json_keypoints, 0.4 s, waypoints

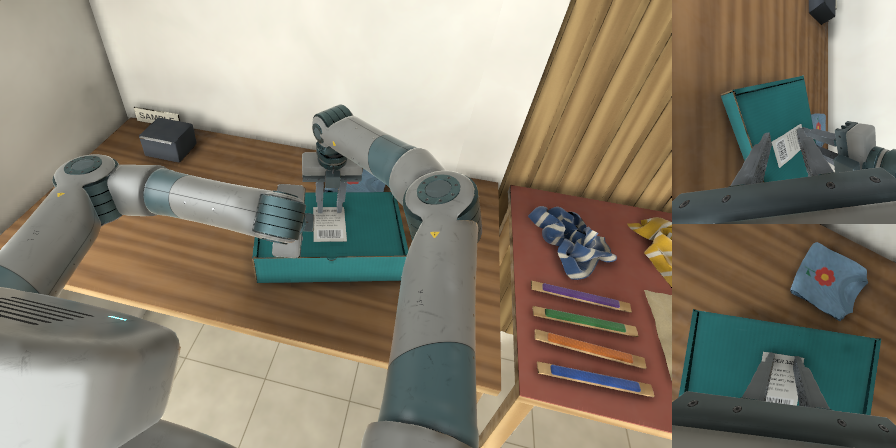R 797 -9 103, 16 5 -99, 29 -96 0, 35. L 659 29 164, 67 11 -73, 72 12 68, 47. Base. Camera 12 -185 840, 70 14 -70, 23 -97 3
{"right": {"points": [777.4, -15.5, 221.1, 789.3, 16.8, 102.9, 805.0, -35.7, 102.8]}, "left": {"points": [578.7, 15.5, 251.5, 683.6, 33.0, 186.7, 635.2, 24.9, 140.9]}, "base": [0.0, 0.0, 0.000]}

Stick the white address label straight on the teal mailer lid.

{"right": {"points": [778.0, -15.5, 216.0, 789.6, 17.2, 97.9, 805.3, -35.3, 97.6]}, "left": {"points": [598.0, 79.4, 276.2, 691.9, 94.8, 192.7, 623.5, 83.4, 152.3]}}
